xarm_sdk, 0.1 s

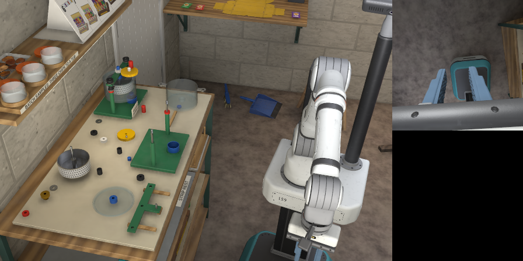R 601 96 268, 1 0 -100, -1 -100 0, 33. Base. Camera 1339 111 1166, -74 -31 -60, -40 92 1
arm.set_servo_cartesian([601.2, 96.4, 268.3, -179.9, -0.5, -0.7])
arm.set_gripper_position(254)
base.move(0.0, 0.0, 0.0)

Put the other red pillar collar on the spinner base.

arm.set_servo_cartesian([600.9, 96.5, 268.2, -180.0, -0.5, -0.7])
base.move(1.6, 0.5, -0.4)
